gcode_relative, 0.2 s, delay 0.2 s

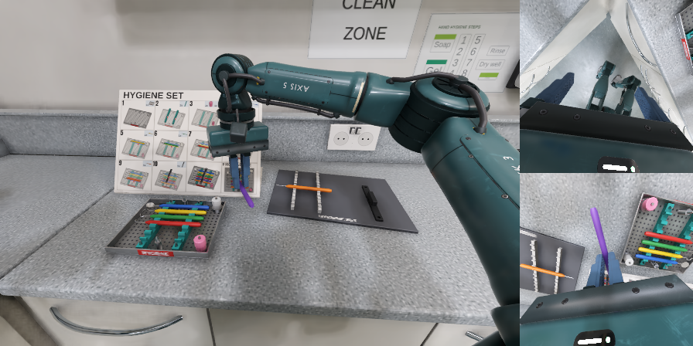R 499 -121 990, -1 -1 -100, -2 100 -1, 9. L 299 245 1045, 1 0 -100, 30 -96 0, 110. Base. Head -19 28. Camera 115 -30 1218, 83 -29 -47, -33 -94 0

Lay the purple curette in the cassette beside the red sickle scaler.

T1 G91 G1 X1.6 Y52.3 Z-14.1 A0.2 B0.0 C19.7 S0.4
